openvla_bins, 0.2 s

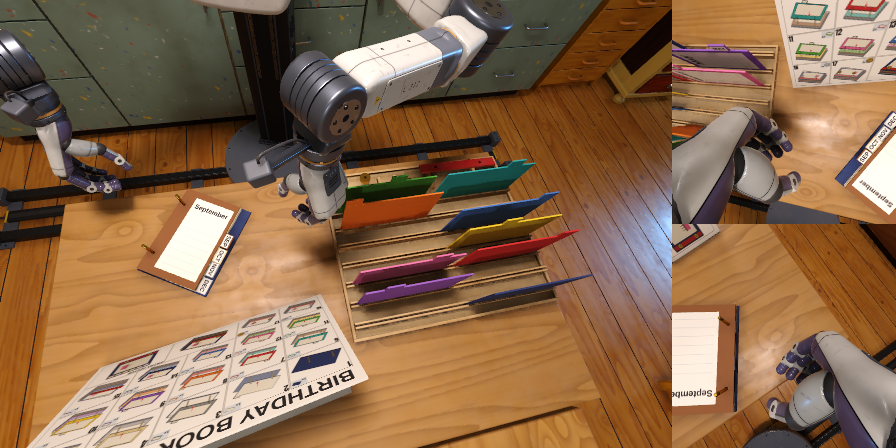R -430 -97 610, 54 24 81, -63 75 20, 31, tips 15 24 124, 21 70 125, 4 70 125, -13 71 121, -27 73 109. L -73 -37 518, -57 5 82, -57 -75 -35, 26, tips 15 -26 124, 21 -67 125, 4 -68 125, -13 -68 122, -28 -70 109. Base. Camera 656, 8 -39 -92

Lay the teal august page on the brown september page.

128 128 128 128 128 128 82 128 128 128 128 128 128 128 128 128 128 128 128 128 128 128 168 113 124 116 150 131 70 128 128 128 128 128 128 128 128 128 128 128 128 128 128 128 128 128 128
